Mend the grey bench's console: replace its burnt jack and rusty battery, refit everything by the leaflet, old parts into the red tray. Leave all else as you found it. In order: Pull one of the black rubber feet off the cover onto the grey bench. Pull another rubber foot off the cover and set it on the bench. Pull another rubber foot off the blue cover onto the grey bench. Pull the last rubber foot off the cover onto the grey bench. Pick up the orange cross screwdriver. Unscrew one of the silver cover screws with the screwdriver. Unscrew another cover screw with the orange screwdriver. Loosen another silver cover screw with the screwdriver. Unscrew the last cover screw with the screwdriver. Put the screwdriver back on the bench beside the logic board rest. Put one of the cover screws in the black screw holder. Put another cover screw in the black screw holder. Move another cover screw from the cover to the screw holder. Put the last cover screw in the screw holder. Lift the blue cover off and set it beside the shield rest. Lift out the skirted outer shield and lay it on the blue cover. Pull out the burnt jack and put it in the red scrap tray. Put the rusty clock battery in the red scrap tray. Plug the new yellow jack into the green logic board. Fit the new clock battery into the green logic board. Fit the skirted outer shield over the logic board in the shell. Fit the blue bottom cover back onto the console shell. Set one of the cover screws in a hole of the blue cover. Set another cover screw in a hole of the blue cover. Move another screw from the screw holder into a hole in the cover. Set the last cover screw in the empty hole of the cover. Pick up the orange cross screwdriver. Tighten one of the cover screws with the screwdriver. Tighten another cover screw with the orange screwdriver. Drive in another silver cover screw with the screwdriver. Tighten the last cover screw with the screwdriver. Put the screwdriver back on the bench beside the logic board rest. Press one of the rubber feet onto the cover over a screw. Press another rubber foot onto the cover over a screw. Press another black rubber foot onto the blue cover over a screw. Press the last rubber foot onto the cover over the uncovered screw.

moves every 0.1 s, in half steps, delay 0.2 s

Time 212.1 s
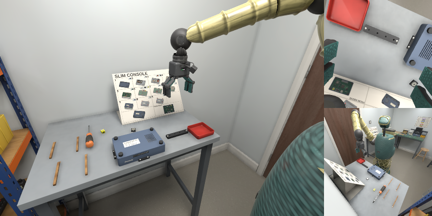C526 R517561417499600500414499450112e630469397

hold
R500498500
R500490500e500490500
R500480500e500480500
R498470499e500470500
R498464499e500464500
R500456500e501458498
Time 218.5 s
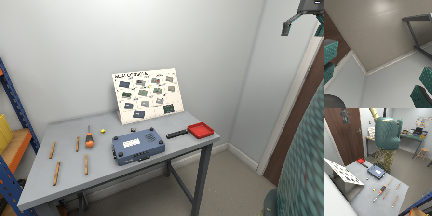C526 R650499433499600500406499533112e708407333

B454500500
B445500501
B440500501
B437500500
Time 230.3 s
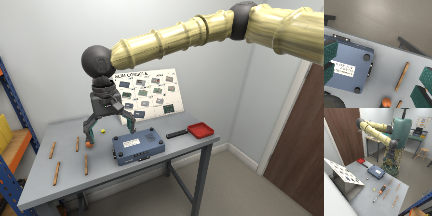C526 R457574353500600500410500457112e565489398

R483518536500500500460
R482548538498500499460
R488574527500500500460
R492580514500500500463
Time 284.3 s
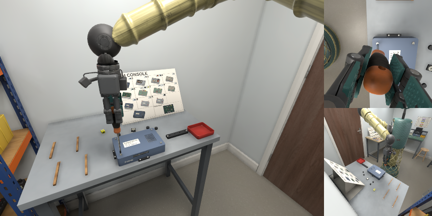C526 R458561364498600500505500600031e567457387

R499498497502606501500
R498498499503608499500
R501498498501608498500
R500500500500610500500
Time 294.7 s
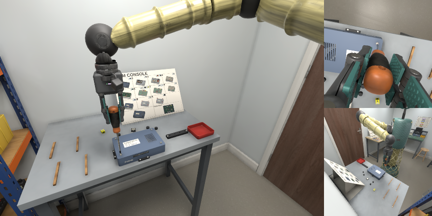C526 R458561364500600498401500486031e569471394

R502500501500604500500
R500498500502604501500
R501498498502604501500
R501498498502606501500
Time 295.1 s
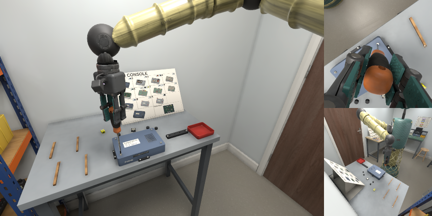C526 R458561364499600498420500560031e569465391

R501498498500604500500
R501498498500604500500
R501500498500604500500
R501498498502606501500
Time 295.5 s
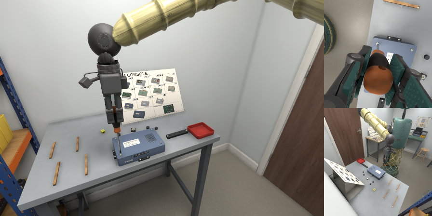C526 R458561364498600500485500599031e567458388

R499498497502606501500
R499498497500606500500
R500500500500606500500
R500498500502610501500
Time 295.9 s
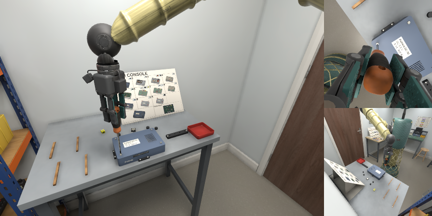C526 R458561364498600501560500580031e564449382

R499498497503612499500
R497502496500614500500
R498510499500614500500
R500514500500586500500
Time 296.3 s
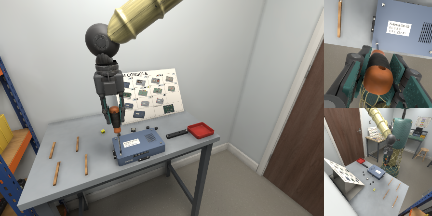C526 R458561363500600502600500509031e559440373

R500508500500500500500
R501508498501422498500
R502508501500390500500
R504508502498384499500
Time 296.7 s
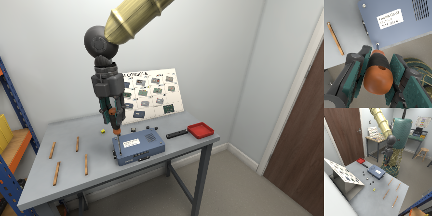C526 R458562363500600503600500500031e557439372

R504508502498384499500
R502508501498388499500
R499508502498388499500
R501508503498388499500
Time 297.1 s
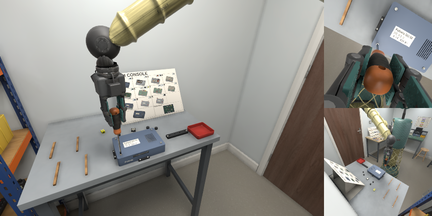C526 R458562363498600502567499574031e563449381

R501508503498390499500
R502508501498392499500
R499508502499394497500
R499508502499394497500
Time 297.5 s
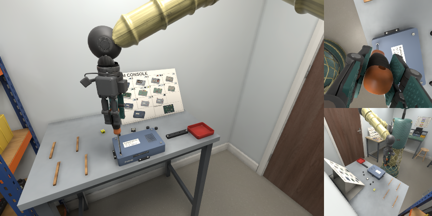C526 R458562364497600500493499600031e567458388

R499508502498392499500
R502508501500392500500
R500508500500394500500
R499508502500394500500
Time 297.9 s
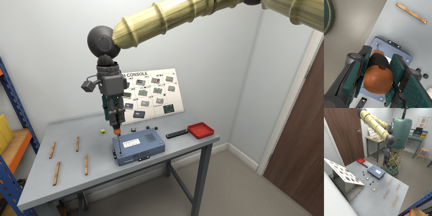C526 R458562364498600499425499566031e568465391

R499508502500392500500
R499508502500392500500
R499508502500394500500
R499508502500394500500
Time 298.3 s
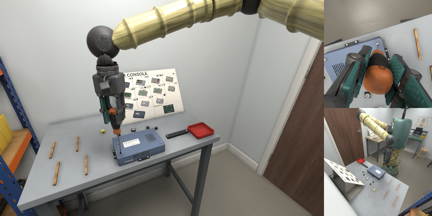C526 R458562364500600498400500495031e569471394

R498508499500392500500
R500508500500392500500
R500508500499394502500
R500508500497394501500
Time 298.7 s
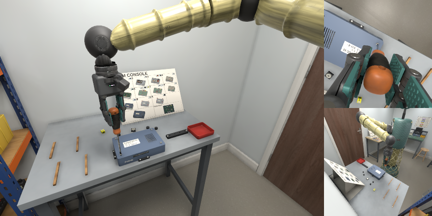C526 R457562364502600499433500426031e568476395

R498508499500392500500
R498508499500412500500
R500508500499454502500
hold
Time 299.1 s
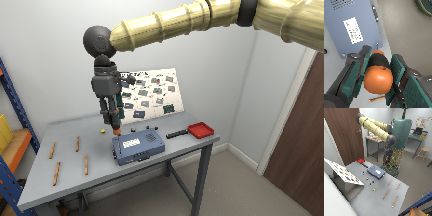C526 R457562364502600500492501400031e568478396

R499508502499496502500
hold
hold
R500498500
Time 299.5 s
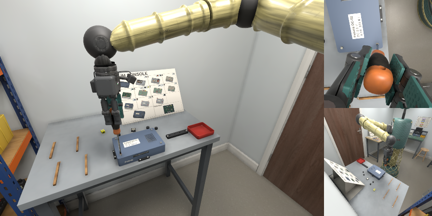C526 R457562364502600500504500400031e568479396

R500490500498498499500
R499484502
R498484499500508500500
R498490499502546501500
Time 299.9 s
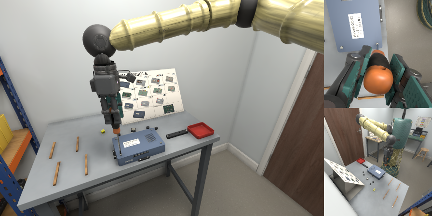C526 R457561364503600499505499400031e569479396

R499494502502584501500
R496496507500602500500
R495494509500608500500
R494496511500608500500
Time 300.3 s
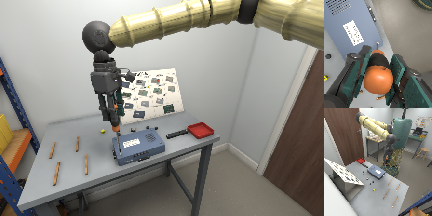C526 R457559364502600499454500411031e569475395

R491496513502608501500
R491496518502608501500
R491496518500608500500
R488496518500608500500
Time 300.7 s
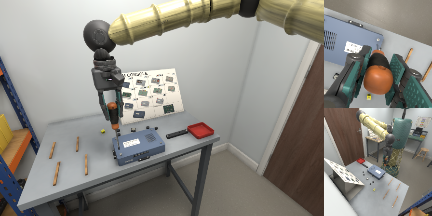C526 R455559367500600498404500472031e568471393

R487498520502610501500
R486498522502612501500
R487498525502614501500
R487500525502614501500
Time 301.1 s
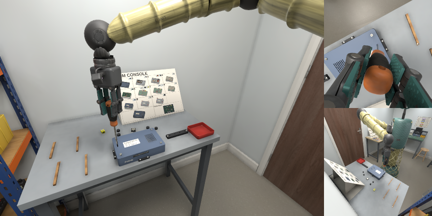C526 R453558372498600498414500551031e566465391

R487500525502612501500
R487498525502612501500
R485498524502614501500
R486500522502614501500
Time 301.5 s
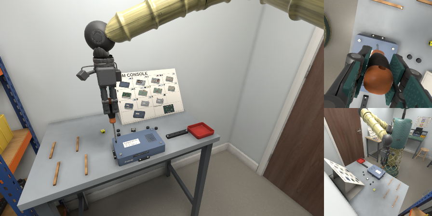C526 R450559378498600500481500598031e563459387

R488502523500612500500
R489500521500612500500
R490500519502612501500
R491502518502614501500
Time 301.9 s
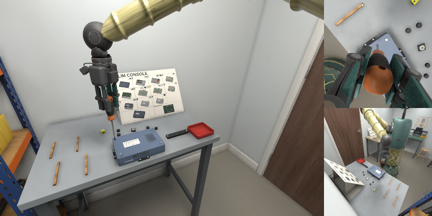C526 R447559383499600501561500579031e557453382

R492502514502616501500
R493502512502618501500
R495504509503616499500
R496502507503618499500
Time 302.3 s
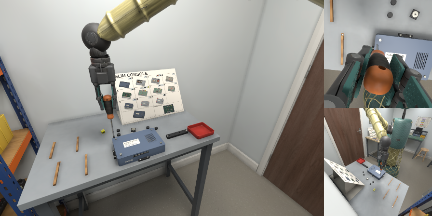C526 R445560386500600502600500505031e551447375

R498502504500588500500
R500500500500540500500
hold
hold
